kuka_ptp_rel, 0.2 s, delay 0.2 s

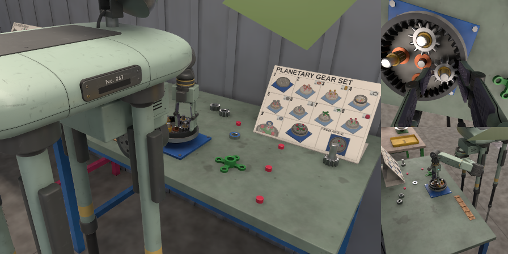R joints -86 104 67 135 64 95 -67, 523 79 93, 0 0 -100, 26 -97 0, 48. Torso joints 621. Base. Camera -328 -575 600, 72 54 -44, 60 -80 1

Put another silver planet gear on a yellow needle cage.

PTP_REL {A1 -0.01, A2 -0.05, A3 0.08, A4 0.02, A5 0.09, A6 -0.06, A7 0.01}
GRIP(63.1)
